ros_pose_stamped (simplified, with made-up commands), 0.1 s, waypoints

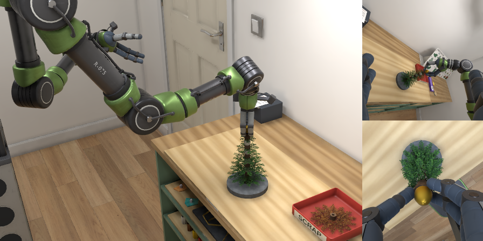R 651 -109 230, -1 -1 -100, -57 -82 2, 17, tips 0 -19 145, 12 14 146, -12 16 147. L 448 288 427, 81 -54 -22, -19 -61 77, 126, tips 0 75 145, 12 -74 147, -12 -74 147. Base. Camera -57 -1266 1005, 34 81 -48, 91 -41 -6
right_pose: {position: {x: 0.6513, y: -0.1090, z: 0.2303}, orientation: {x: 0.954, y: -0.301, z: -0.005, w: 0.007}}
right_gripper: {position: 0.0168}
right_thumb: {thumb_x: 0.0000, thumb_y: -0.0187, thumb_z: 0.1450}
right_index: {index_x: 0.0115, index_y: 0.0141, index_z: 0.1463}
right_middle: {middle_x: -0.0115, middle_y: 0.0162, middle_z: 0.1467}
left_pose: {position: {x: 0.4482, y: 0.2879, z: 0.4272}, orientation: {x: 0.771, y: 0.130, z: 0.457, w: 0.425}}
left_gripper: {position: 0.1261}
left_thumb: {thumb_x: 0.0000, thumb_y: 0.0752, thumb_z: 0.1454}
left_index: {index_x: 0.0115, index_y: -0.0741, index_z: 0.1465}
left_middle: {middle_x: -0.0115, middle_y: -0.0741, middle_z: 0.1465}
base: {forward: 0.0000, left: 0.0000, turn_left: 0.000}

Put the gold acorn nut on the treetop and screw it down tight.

right_pose: {position: {x: 0.6509, y: -0.1074, z: 0.2306}, orientation: {x: 0.853, y: -0.521, z: 0.002, w: 0.003}}
right_gripper: {position: 0.0018}
right_thumb: {thumb_x: 0.0000, thumb_y: -0.0119, thumb_z: 0.1430}
right_index: {index_x: 0.0115, index_y: 0.0088, index_z: 0.1444}
right_middle: {middle_x: -0.0115, middle_y: 0.0093, middle_z: 0.1437}
left_pose: {position: {x: 0.4478, y: 0.2880, z: 0.4273}, orientation: {x: 0.771, y: 0.129, z: 0.457, w: 0.424}}
base: {forward: -0.0005, left: 0.0004, turn_left: 0.000}
